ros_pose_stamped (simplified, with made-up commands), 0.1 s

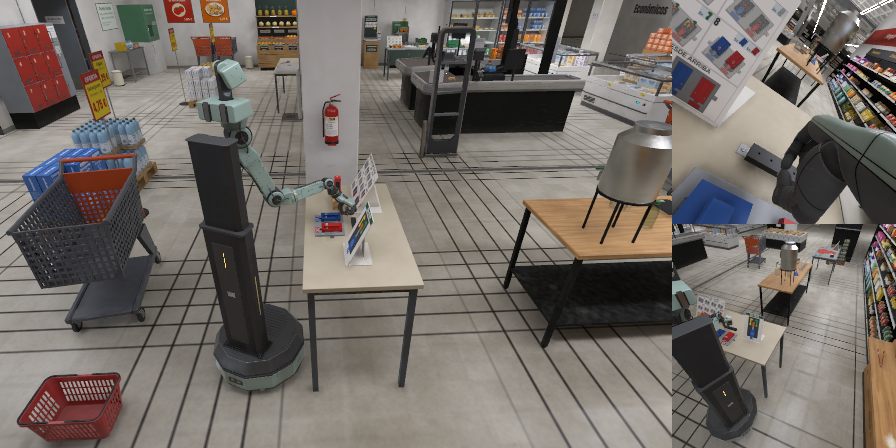R 523 -418 929, 1 0 -100, 32 -95 1, 0, tips 22 44 129, 25 66 130, 8 53 80, -13 50 72. Base. Camera -1429 -1126 2133, 79 32 -52, 37 -93 0
pose: {position: {x: 0.5235, y: -0.4182, z: 0.9288}, orientation: {x: 0.987, y: 0.162, z: 0.003, w: 0.002}}
gripper: {position: 0.0000}
thumb: {thumb_x: 0.0220, thumb_y: 0.0441, thumb_z: 0.1286}
index: {index_x: 0.0248, index_y: 0.0658, index_z: 0.1304}
middle: {middle_x: 0.0084, middle_y: 0.0526, middle_z: 0.0801}
ring: {ring_x: -0.0132, ring_y: 0.0502, ring_z: 0.0716}
base: {forward: 0.0000, left: 0.0000, turn_left: 0.000}

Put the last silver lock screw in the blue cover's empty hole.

pose: {position: {x: 0.5286, y: -0.3709, z: 0.9297}, orientation: {x: 0.985, y: 0.175, z: 0.000, w: 0.001}}
gripper: {position: 0.0001}
thumb: {thumb_x: 0.0223, thumb_y: 0.0470, thumb_z: 0.1274}
index: {index_x: 0.0251, index_y: 0.0638, index_z: 0.1292}
middle: {middle_x: 0.0084, middle_y: 0.0526, middle_z: 0.0800}
ring: {ring_x: -0.0132, ring_y: 0.0494, ring_z: 0.0723}
base: {forward: 0.0001, left: 0.0000, turn_left: 0.000}
